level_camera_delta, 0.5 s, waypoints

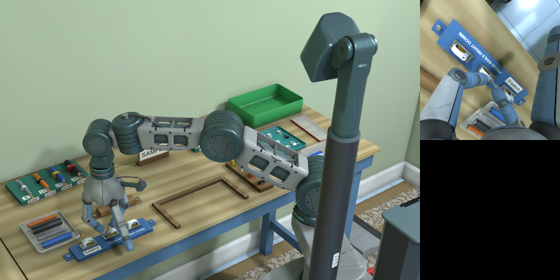R -238 1034 1264, 0 100 0, -81 0 -59, 16, tips 0 -18 157, 118 0 144, 0 17 157, -118 0 144. Base. Camera 1091, 1 52 85, 100 -3 0

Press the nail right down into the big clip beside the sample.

R503496496500500500504t500498501i506500494m500503501r494500494 B500499500
